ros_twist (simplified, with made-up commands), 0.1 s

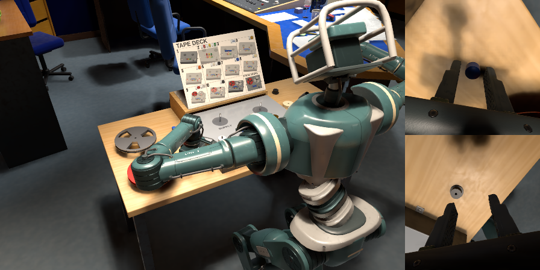R 349 -401 177, 0 0 -100, -70 -71 0, 44. L 320 318 17, 0 0 -100, -55 83 0, 32. Base. Camera -533 657 838, 74 -33 -59, -42 -91 -2

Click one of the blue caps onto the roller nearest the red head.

right_twist: {linear: {x: 0.000, y: 0.000, z: 0.000}, angular: {x: 0.00, y: 0.00, z: 0.00}}
right_gripper: {position: 0.044}
left_twist: {linear: {x: 0.000, y: 0.000, z: 0.000}, angular: {x: 0.00, y: 0.00, z: 0.00}}
left_gripper: {position: 0.000}
cmd_vel: {linear: {x: 0.000, y: 0.000}, angular: {z: 0.00}}
